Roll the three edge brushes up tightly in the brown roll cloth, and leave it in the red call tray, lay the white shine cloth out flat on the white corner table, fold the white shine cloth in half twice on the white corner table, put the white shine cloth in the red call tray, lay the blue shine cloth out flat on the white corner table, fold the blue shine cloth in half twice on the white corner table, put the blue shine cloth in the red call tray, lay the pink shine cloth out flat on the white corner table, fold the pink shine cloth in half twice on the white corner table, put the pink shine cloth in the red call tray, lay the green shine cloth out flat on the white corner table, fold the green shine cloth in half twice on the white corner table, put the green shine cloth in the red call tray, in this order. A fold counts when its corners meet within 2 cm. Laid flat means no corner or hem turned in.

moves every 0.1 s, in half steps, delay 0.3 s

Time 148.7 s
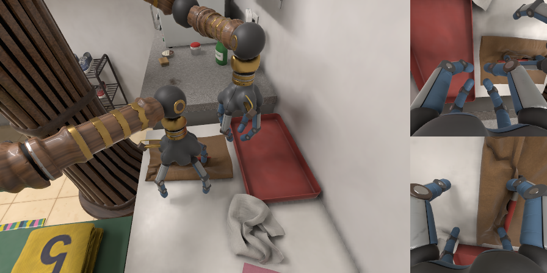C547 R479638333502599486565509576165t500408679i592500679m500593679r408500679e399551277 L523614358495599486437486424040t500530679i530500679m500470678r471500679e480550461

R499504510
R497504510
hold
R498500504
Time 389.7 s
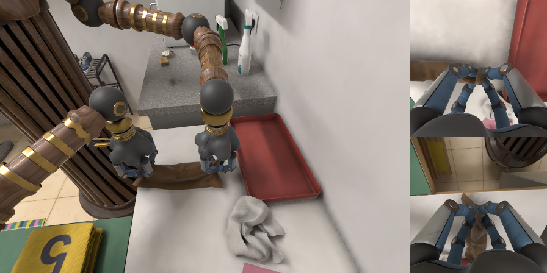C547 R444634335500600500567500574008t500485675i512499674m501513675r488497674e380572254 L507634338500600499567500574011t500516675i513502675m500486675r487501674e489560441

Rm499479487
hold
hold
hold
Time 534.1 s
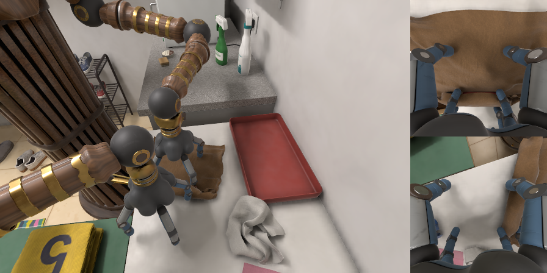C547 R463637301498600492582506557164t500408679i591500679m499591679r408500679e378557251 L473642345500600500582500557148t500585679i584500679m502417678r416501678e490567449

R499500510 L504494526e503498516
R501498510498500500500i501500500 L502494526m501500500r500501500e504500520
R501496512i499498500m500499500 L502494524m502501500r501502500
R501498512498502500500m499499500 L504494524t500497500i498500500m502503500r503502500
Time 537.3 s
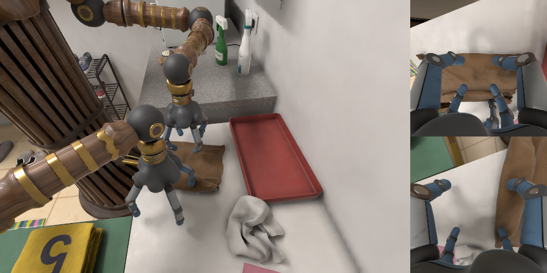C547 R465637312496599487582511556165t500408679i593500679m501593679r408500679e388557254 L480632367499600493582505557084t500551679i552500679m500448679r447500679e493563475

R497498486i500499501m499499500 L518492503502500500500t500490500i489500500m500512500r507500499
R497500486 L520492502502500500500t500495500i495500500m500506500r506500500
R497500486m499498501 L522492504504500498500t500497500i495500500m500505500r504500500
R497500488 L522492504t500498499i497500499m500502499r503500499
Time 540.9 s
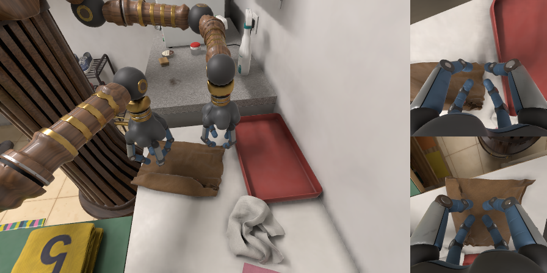C547 R452631350499600494582504557033t500472677i525500676m500524676r475500676e404560264 L511633367500600500582500557044t500532679i532500679m500468679r469500679e493559470

R488502545502500500500
R487502543m500502501
R489502541504500500500
R489502541
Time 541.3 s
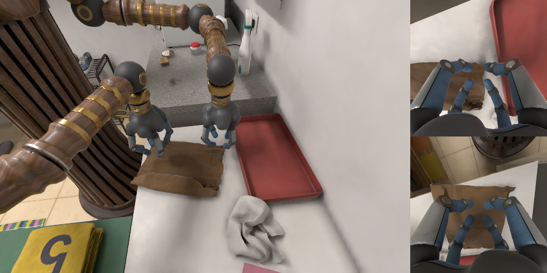C547 R449632360500600496582503557042t500468679i531500678m500530678r470500678e410562269 L511633367500600500582500557044t500532679i532500679m500468679r469500679e493559470

R491502537
R491500533502500500500
R492500531
R492500527
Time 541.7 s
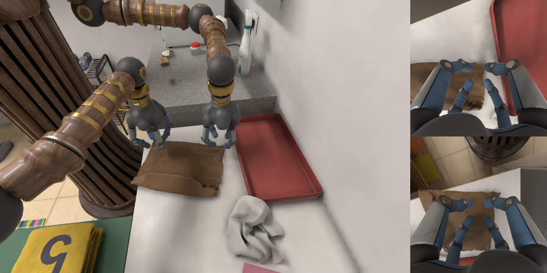C547 R447633369500600497582502557044t500468679i532500679m500532679r469500678e416565273 L511633367500600500582500557044t500532679i532500679m500468679r469500679e493559470

R494502523502500500500
R495500518
R495500514
hold
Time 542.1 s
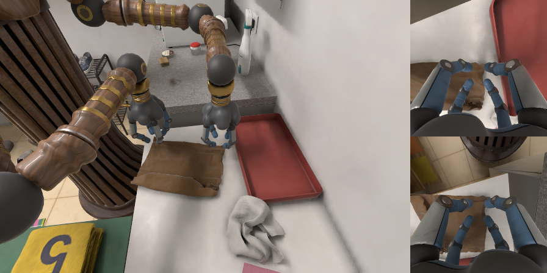C547 R446633375500600498582501557044t500468679i532500679m500532679r469500678e419567277 L511633367500600500582500557044t500532679i532500679m500468679r469500679e493559470

hold
hold
hold
hold
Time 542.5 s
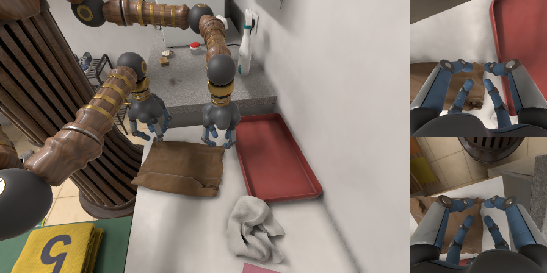C547 R445633378500600499582501557044t500468679i532500679m500532679r469500678e420567278 L511633367500600500582500557044t500532679i532500679m500468679r469500679e493559470

hold
R498500500
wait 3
R498502500 L498504502
R498506500 L498508500
R498512500 L498512500
R498516500e498502498 L498516500
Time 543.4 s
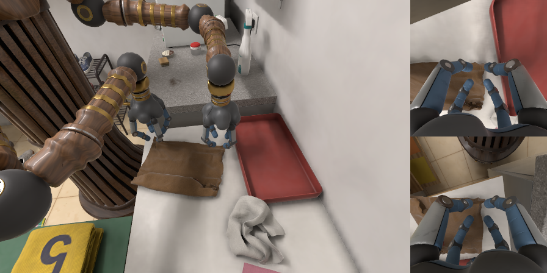C547 R445634378500600499582501557044t500468679i532500679m500532679r469500678e420567278 L511633367500600500582500557044t500532679i532500679m500468679r469500679e493560470

R498518500 L498518500e499506492
R500516498 L498518498
R498516498 L498518498
R498518498 L498520500
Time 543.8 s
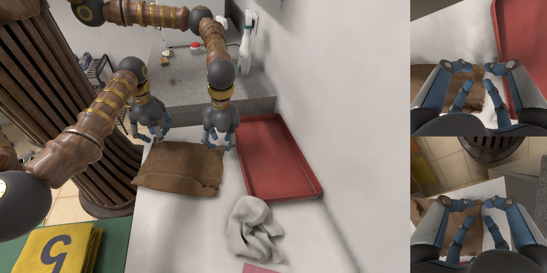C547 R445637377500600499582501557044t500468679i532500679m500532679r469500678e419568278 L511637367500600500582500557044t500532679i532500679m500468679r469500679e493561470

R498516500 L498518500
R498512500 L498514500
R498508500 L498508500
R498506502 L498504500
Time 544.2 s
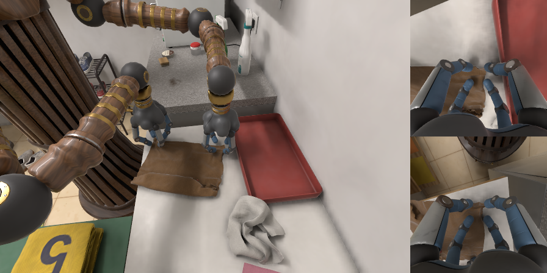C547 R445641377500600499582501557044t500468679i532500679m500532679r469500678e418570278 L511641366500600500582500557044t500532679i532500679m500468679r469500679e492563469

L496502500
hold
hold
Rt500503500i497500500m500497500r502500501 Lt500497500i497500500m500502500r503500500
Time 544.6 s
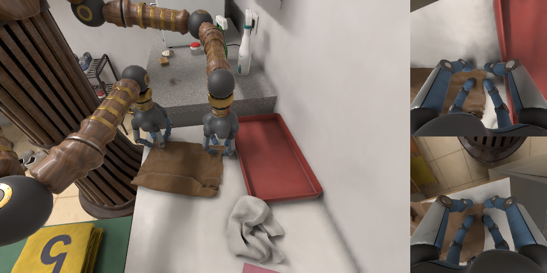C547 R445643377500600499582501557044t500468679i531500679m500532679r469500678e418571278 L510643366500600500582500557043t500532679i532500679m500469679r469500679e492564469

Rt500505500i495500500m500495500r504500501 Lt500495500i495500500m500504500r506500500
Rt500505500i495500500 Lt500495500m500504500
R498500500t500505500i495500500m500495500r505500500 Lt500495500i495500500m500504500r506500500
Rt500505500i495500500m500495500r506500500 Lt500495500i495500500m500504500r506500500
Rt500505500i495500500m500495500 Lt500495500i495500500m500504500r506500500
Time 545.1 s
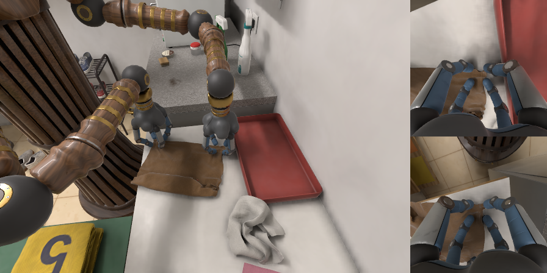C547 R445643377500600499582501557036t500472679i528500679m500528679r472500679e418571278 L510643366500600500582500557036t500527679i528500679m500472679r473500679e492564469

Rt500505500i494500500m500495500r505500500 Lt500495500i495500500m500504500r506500500
Rt500505500i494500500m500495500r506500500 Lt500495500i495500500m500505500r506500500
Rt500505500i494500500m500495500r506500500 Lt500495500i495500500m500505500r506500500
Rt500505500i494500500m500494500r506500500 Lt500495500i494500500m500505500r506500500
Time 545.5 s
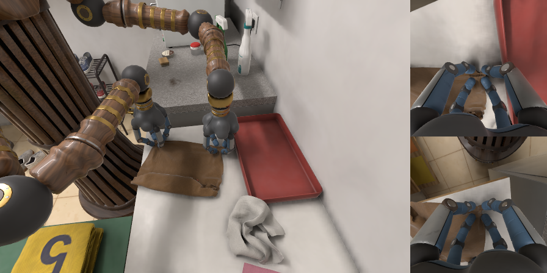C547 R445643377500600499582501557024t500478679i522500679m500523679r477500679e418571278 L510643366500600500582500557026t500521679i523500679m500476679r479500679e492564469

Rt500505500i494500500m500494500r507499500 Lt500495500i494500500m499506500r506500500
Rt500505500i494500499m500494499r507499499 Lt500495500i494500500m499506500r506500500
Rt500506500i493500499m500494499r502499499 Lt500494499i494500499m499501499r507500499
Rt500506499i493500499m500494499 Lt500494499i493500499r508500499
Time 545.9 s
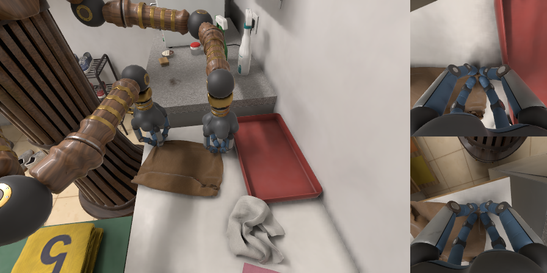C547 R446643377500600499582501557013t500484679i516500680m500517680r482501680e418571278 L510643366500600500582500557016t500515679i517500680m501480679r486500680e492564469

Rt500507499i492499499m500494500 Lt500493499i494500499r509501500
Rt500501498i498499498m500494499 Lt500493499i494500499r503501498
Rt500501498m500492501 L498506502t500497498i492501501r502502497
Rm500491500 Li492501500
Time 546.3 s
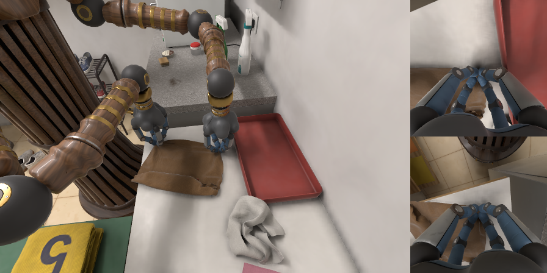C547 R445642377500600499582501557004t500488681i513501681m500512680r484500679e418571278 L510642366501600499582500557012t500512681i512499680m501481679r490498682e492564469

Ri496499498r501500499 Lt500495498i492501499r506502498
Rt500511495i485499493m500487490r512500494 Lt500486494i487501490m500511495r516501492
Rt500518489i474500484m501477481r523500486 Lt500479489i477501481m500521488r527501484
Rt500523485i468499477m501471474r529501480 Lt500475483i469502473m499527482r533501477
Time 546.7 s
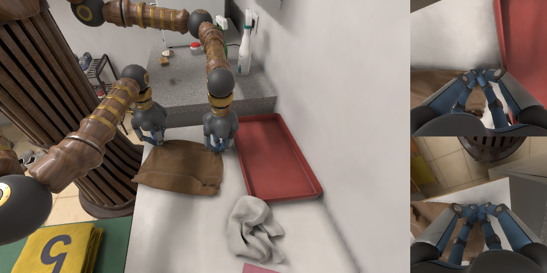C547 R445642377500600499582500557001t500486680i514500680m499506682r483500679e418571278 L510642366501600500582500557012t500512681i507499682m500481679r490499680e492564469

Ri469498478m501471476r526501482 Lt500476484i469504476r533502478
Rt500520487m501471478 Li470504477
hold
Lm499525484
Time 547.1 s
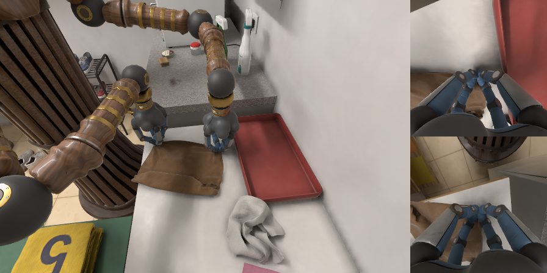C547 R445643377500600499582501557000t500490678i511502679m499506679r489497676e418571278 L511642366501600500582500557006t500509680i507496679m501484677r493498680e492564469

hold
hold
hold
hold
hold
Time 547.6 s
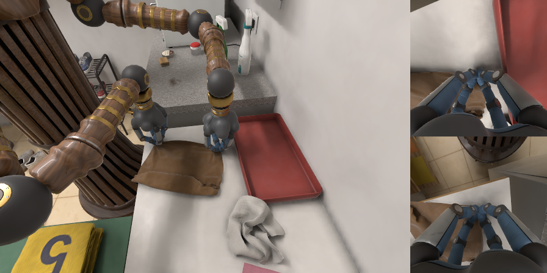C547 R445643377500600499582501557000t500490678i511502679m498506679r488497677e418571278 L511642366501600500582500557005t500509680i507497680m501484677r493497680e492564469

hold
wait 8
R498496500 L496500500
R498490498 L498494500
R498486498 L498488498
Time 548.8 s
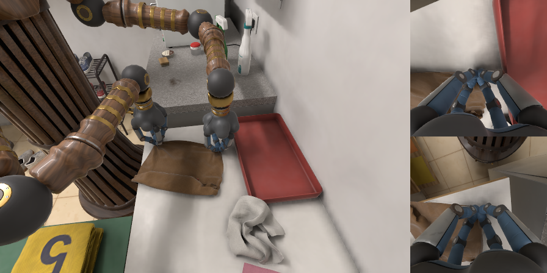C547 R445643377500600499582501557000t500490678i511502679m498506679r488497677e418571278 L511642366501600500582500557005t500509680i507497680m501484677r493497680e492564469

R496480498502500498500 L498480496
R496478498 L498476496502502502500
R496476496 L498476496
R496476494 L500478496500500500500e501486492
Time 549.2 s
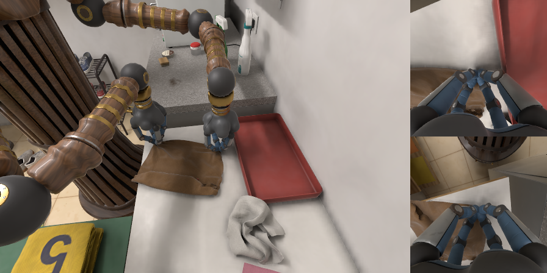C547 R445640376500600500582500557000t500490678i511502679m498506679r488497677e418570277 L511640366500600500582500557005t500509680i507497680m501485677r493497680e493563469

R496478494 L500478496e501486492
R496476494 L499476492e501488488
R493476491 L499474488e501490484
R495474484498500502500 L497472484498500500500e501490484
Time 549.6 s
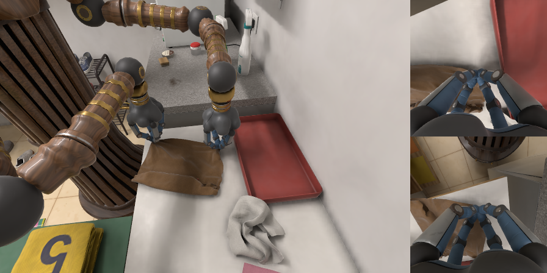C547 R444635375501600500582499557000t500490678i511502679m498506679r488497677e417567275 L511635364500600500582500557005t500509680i507497680m501485677r493497680e493560467

R494472480496500502500 L494472480496500502500
R494472478496500500500 L494472478496500502500
R494472478496500500500 L494472476496500500500
R494472476496500500500 L492472475496500500500
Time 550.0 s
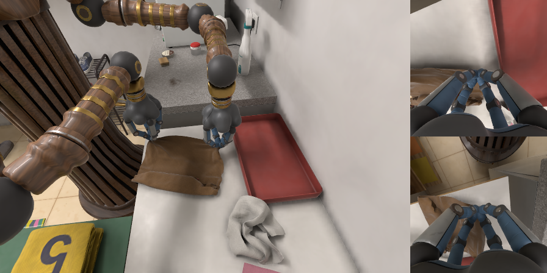C547 R443629372500600499582501557000t500490678i511502679m498506679r488497677e416564273 L510630361499600499582501557005t500509680i507497680m501485677r493497680e493557464

R494474476494500500500e491474487 L492472477496500500500
R494476478e491472489 L492476479496500500500
R496480480496500502500e491482491 L495478482496500500500
R497484484496500502500 L497484486496500500500
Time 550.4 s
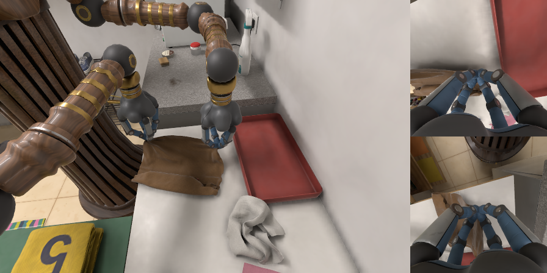C547 R442623366500600496582503557000t500490678i511502679m498506679r488497677e413559270 L509624355499600496582503557005t500509680i507497680m501485677r493497680e493555461

R497488490 L497488490
L496494496
hold
L498498502
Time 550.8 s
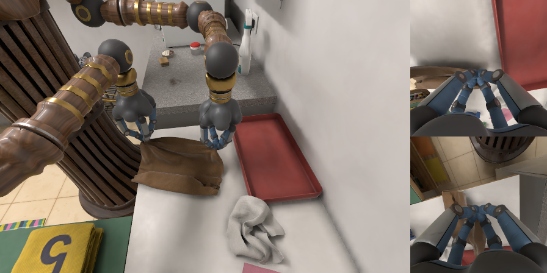C547 R442620362499600494582504557000t500490678i511502679m498506679r488497677e411555268 L509620351498600494582505557005t500509680i507497680m501485677r493497680e493554459

R498498502
hold
hold
hold
hold
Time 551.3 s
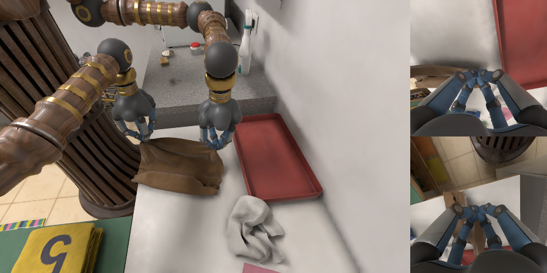C547 R442619362499600494582505557000t500490678i511502679m498506679r488497677e411555268 L508620351498600494582505556005t500509680i507497680m501485677r493497680e493554458

Re498526502
Re499550508
Re496554506
Re499550510
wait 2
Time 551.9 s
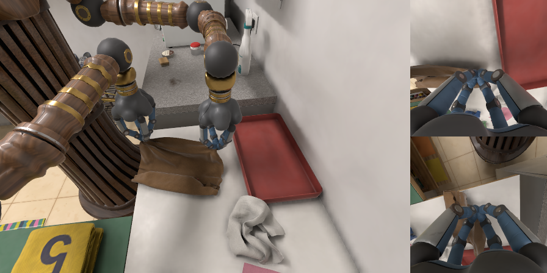C547 R442619362499600494582505557000t500490678i511502679m498506679r488497677e411563269 L508620351498600494582505556005t500509680i507497680m501485677r493497680e493554458

hold
hold
hold
R498496496e493492493 L498494496
